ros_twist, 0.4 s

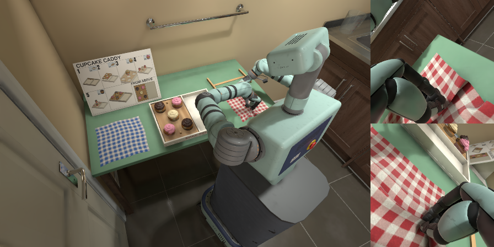R 464 -297 820, 2 6 -100, 33 94 7, 0, tips 12 34 103, 16 46 104, 4 46 104. L 315 -258 823, -2 -6 -100, 32 94 -6, 0, tips 11 -32 102, 18 -35 103, 3 -34 104. Base. Camera -117 566 1717, 50 -37 -78, -58 -81 2

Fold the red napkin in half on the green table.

right_twist: {linear: {x: -0.002, y: 0.000, z: 0.044}, angular: {x: 0.00, y: 0.00, z: 0.00}}
right_gripper: {position: 0.000}
right_thumb: {thumb_x: 0.001, thumb_y: 0.003, thumb_z: -0.001}
right_index: {index_x: 0.001, index_y: -0.005, index_z: -0.001}
right_middle: {middle_x: 0.000, middle_y: 0.000, middle_z: 0.000}
left_twist: {linear: {x: -0.002, y: 0.002, z: 0.045}, angular: {x: 0.00, y: 0.00, z: 0.00}}
left_gripper: {position: 0.000}
left_thumb: {thumb_x: 0.000, thumb_y: 0.000, thumb_z: 0.000}
left_index: {index_x: 0.003, index_y: -0.008, index_z: 0.005}
left_middle: {middle_x: 0.000, middle_y: -0.009, middle_z: 0.001}
cmd_vel: {linear: {x: 0.000, y: 0.000}, angular: {z: 0.000}}
